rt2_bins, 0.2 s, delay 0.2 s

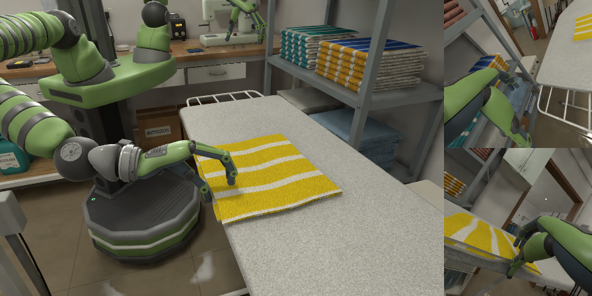R 770 -463 896, 59 36 -72, 62 37 69, 49, tips 15 9 146, 23 72 144, 6 74 144. L 515 196 1054, 0 0 -100, -100 0 0, 118, tips 15 27 141, 23 -110 144, 6 -110 144. Camera 996 -827 1236, -43 75 -51, 87 48 -3

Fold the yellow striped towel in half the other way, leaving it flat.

0 127 127 134 128 128 128 172 128 131 128 128 126 128 128 125 128 128 128 128 128 128 128 0 128 128 128 128 128 128 128 128 128
